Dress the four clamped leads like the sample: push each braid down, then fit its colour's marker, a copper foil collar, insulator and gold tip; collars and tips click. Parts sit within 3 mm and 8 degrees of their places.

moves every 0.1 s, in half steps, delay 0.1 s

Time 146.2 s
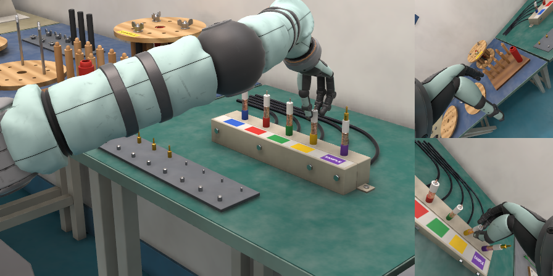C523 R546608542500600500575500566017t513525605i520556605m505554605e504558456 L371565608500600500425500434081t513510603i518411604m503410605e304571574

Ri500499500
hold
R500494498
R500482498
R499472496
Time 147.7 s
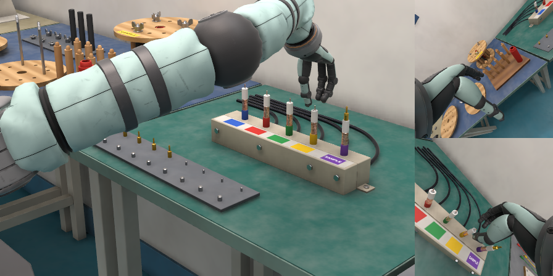C523 R546602542500600500575500566024t513520605i520561607m505553604e504556456 L371565608500600500425500434081t513510603i518411604m503410605e304571574

Rt500473497i494524496m500487466
Ri495513496m501496475
hold
Rm500500494
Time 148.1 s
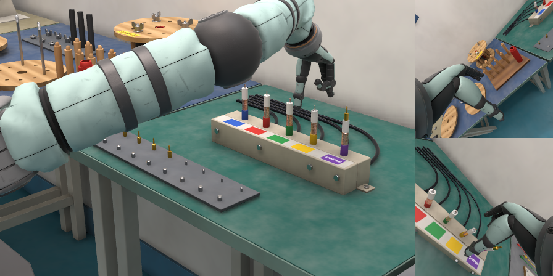C523 R546602542500600500575500566057t512492604i514586605m505536566e504556456 L371565608500600500425500434081t513510603i518411604m503410605e304571574

hold
Rt500501501i499500500
R485498503t500511501i499494500
R463498513500496500500t500517501i499489500
R438496524500492500500t500514501i500489500
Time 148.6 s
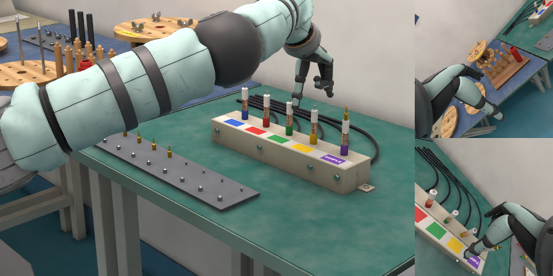C523 R545602543500600500575500566056t512491604i513584605m505536562e503556456 L371565608500600500425500434081t513510603i518411604m503410605e304571574

R418496533500490500500t500511500i500490500
R407498536500490500500t500511500i500489500
R404500540500490500500t500511500i500489500
R404500540500488500500t500510500i500489500
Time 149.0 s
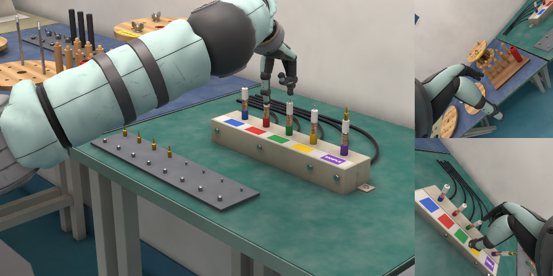C523 R528602550500600500571500571032t512508605i512570606m505536562e501553459 L371565608500600500425500434081t513510603i518411604m503410605e304571574

R404502540502488500500t500509500i500489500
R404504540502488502500t500509500i500494500
R405506538500488502500t500503500i500494500
R405506538500488500500t500504500
